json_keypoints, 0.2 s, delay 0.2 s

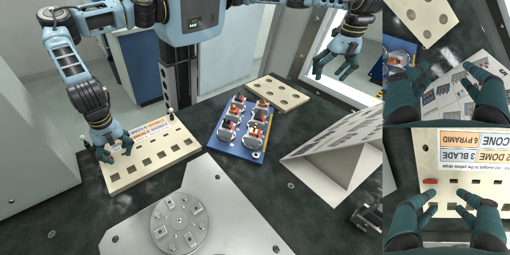R 384 -529 73, 0 1 -100, 1 100 1, 36, tips 18 -26 131, 19 26 131, -19 26 131, -19 -26 131. L 600 200 200, 0 0 -100, 66 75 1, 60, tips 19 38 131, 19 -38 131, -19 -38 131, -19 38 131. Base. Camera 819 -531 548, -59 39 -71, 57 82 -2
{"right": {"points": [383.3, -530.0, 193.4, 383.3, -556.9, 73.2, 383.8, -500.8, 73.7], "thumb": [18.5, -25.9, 131.5], "index": [18.6, 26.4, 131.1], "middle": [-18.6, 26.5, 131.0], "ring": [-18.6, -26.0, 131.1]}, "left": {"points": [599.6, 199.0, 320.3, 626.1, 229.6, 200.5, 573.6, 169.5, 200.1], "thumb": [18.6, 37.9, 130.5], "index": [18.6, -38.1, 130.8], "middle": [-18.6, -38.3, 130.9], "ring": [-18.6, 38.1, 130.8]}, "base": [0.0, 0.0, 0.000]}

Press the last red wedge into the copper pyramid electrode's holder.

{"right": {"points": [371.0, -565.2, 187.7, 369.9, -593.3, 67.7, 372.5, -537.2, 67.6], "index": [18.6, 26.5, 131.0], "middle": [-18.6, 26.6, 131.0], "ring": [-18.6, -25.6, 130.4]}, "left": {"points": [599.7, 199.1, 320.3, 626.0, 229.5, 200.5, 573.8, 169.7, 200.1], "thumb": [18.6, 38.2, 130.5], "index": [18.6, -38.2, 130.8], "middle": [-18.6, -39.3, 130.9], "ring": [-18.6, 38.3, 130.8]}, "base": [0.0, 0.1, 0.000]}
